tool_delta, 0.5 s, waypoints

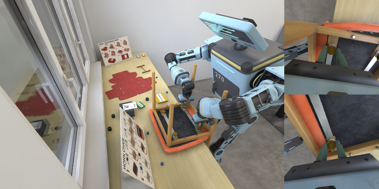R 294 872 912, 0 100 1, -99 0 -14, 27. L 347 870 694, 0 100 -1, -98 0 -19, 29. Base. Camera 945, -4 62 78, 100 6 0

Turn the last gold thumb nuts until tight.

R501499500500500465511 L500500500500501465510
